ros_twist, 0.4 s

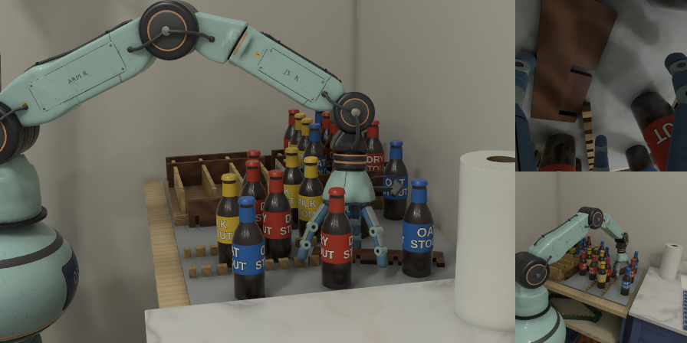R 597 -204 39, -8 -15 -99, -49 -85 17, 142, tips 0 -82 146, 70 41 147, -71 41 147. Base. Camera 225 -1387 511, 17 95 -25, 98 -18 -3

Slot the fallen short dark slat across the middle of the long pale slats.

twist: {linear: {x: -0.008, y: -0.010, z: 0.003}, angular: {x: 0.00, y: 0.00, z: 0.00}}
gripper: {position: 0.142}
thumb: {thumb_x: 0.000, thumb_y: 0.000, thumb_z: 0.000}
index: {index_x: 0.000, index_y: 0.000, index_z: 0.000}
middle: {middle_x: 0.000, middle_y: 0.000, middle_z: 0.000}
cmd_vel: {linear: {x: 0.000, y: 0.000}, angular: {z: 0.000}}
